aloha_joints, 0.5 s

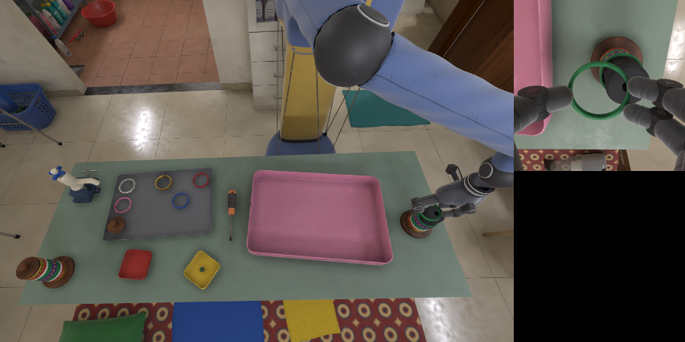R joints 94 -6 -111 77 -69 9 86, 751 244 163, 0 1 -100, 4 100 1, 53, tips 0 -38 163, 15 37 165, -15 37 165. Torso joints 834. Base. Camera 997 -295 914, -48 -3 -88, 1 100 -4
[1.640, -0.096, -1.941, 1.342, -1.212, 0.149, 1.497, 0.35, 0.000, -0.038, 0.163, 0.015, 0.037, 0.165, -0.015, 0.037, 0.165, 0.834, 0.000, 0.000, 0.000]

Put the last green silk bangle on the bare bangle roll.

[1.622, -0.164, -1.948, 1.260, -1.205, 0.152, 1.500, 0.25, 0.000, -0.032, 0.162, 0.015, 0.033, 0.164, -0.015, 0.033, 0.164, 0.834, 0.000, 0.000, -0.001]
